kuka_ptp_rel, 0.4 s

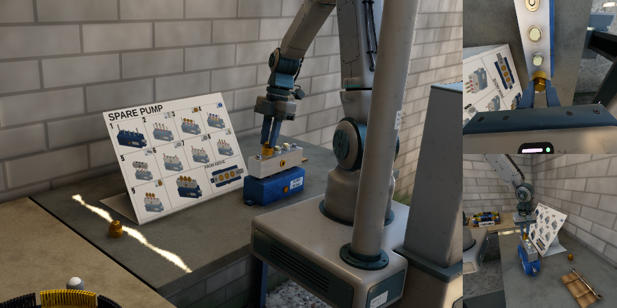R joints 22 13 8 128 14 44 -121, 415 -49 174, -2 20 -98, -99 -12 -1, 19. Torso joints 577. Base. Camera -537 844 587, 74 -59 -33, -61 -79 4

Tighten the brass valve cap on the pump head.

PTP_REL {A1 -2.31, A2 -0.98, A3 -0.50, A4 0.55, A5 -3.72, A6 -1.41, A7 4.56}
GRIP(34.2)
